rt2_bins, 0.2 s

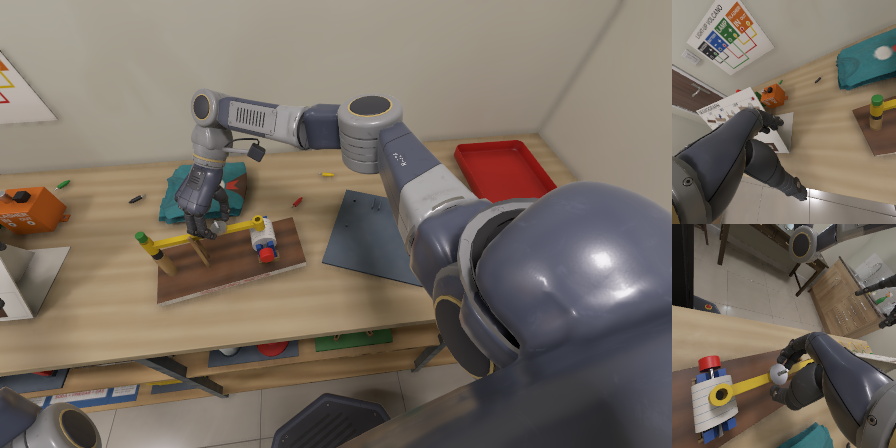R 560 -53 151, 0 1 -100, -47 89 1, 33, tips 15 21 124, 24 71 125, 7 68 125, -10 43 56, -22 42 51. L 572 265 259, 0 0 -100, -100 0 0, 96, tips 15 12 123, 21 -106 124, 4 -106 125, -13 -107 122, -28 -104 102. Base. Camera 95 -42 674, 49 -34 -80, -57 -82 0

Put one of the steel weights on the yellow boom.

0 128 128 128 128 128 128 124 128 126 128 128 130 128 127 135 128 128 127 131 129 127 131 128 128 128 128 128 128 0 128 128 128 128 128 128 128 128 128 128 128 128 128 128 128 128 128 128
